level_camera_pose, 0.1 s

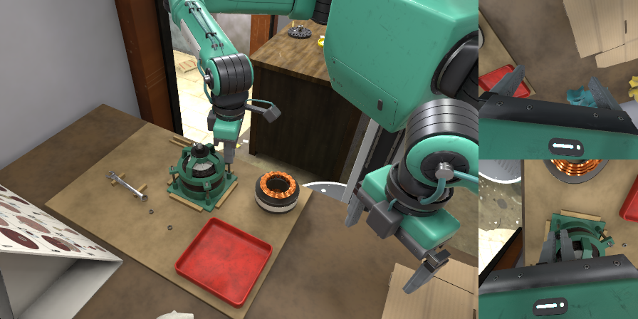R -12 530 564, 0 100 0, -17 0 -99, 9. L 216 432 262, 0 100 0, 46 0 -89, 110. Base. Camera 1446, 1 69 72, 100 -2 0
R497633391500600500483500401009 L554608316500600500546500411110 B500500500

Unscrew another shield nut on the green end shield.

R497633391500600500531500405006
